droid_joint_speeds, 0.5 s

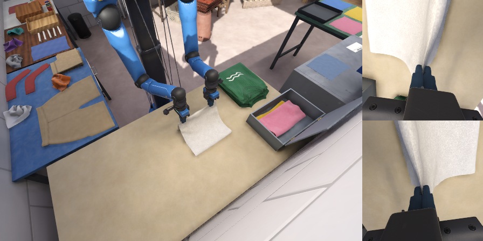R joints -18 10 103 -2 -108 -74, 488 -92 938, 10 0 -99, 99 2 10, 4. L joints -14 8 106 -2 -108 -75, 482 122 938, 10 1 -99, -99 -3 -10, 4. Torso joints 757. Base. Camera 950 -338 1792, -47 23 -85, 53 85 -6

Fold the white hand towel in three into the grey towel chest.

[-0.01, 0.20, 0.10, -0.12, 0.02, -0.01, 1.00, 0.06, 0.20, 0.11, -0.06, 0.04, -0.12, 1.00, 0.000, 0.000, 0.000, 0.000]
